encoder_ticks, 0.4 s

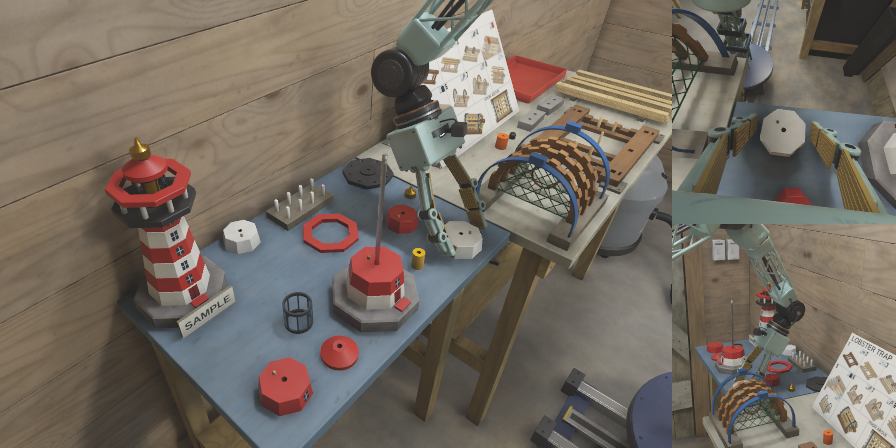R joints -22 63 82 15 66 15, 680 352 34, -55 2 -83, 4 100 0, 103. Torso joints 179. Camera 375 1061 664, 52 -57 -64, -74 -67 0
1793,2770,2980,2213,2804,2218,103,179

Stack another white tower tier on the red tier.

1793,2770,2982,2214,2799,2217,63,179
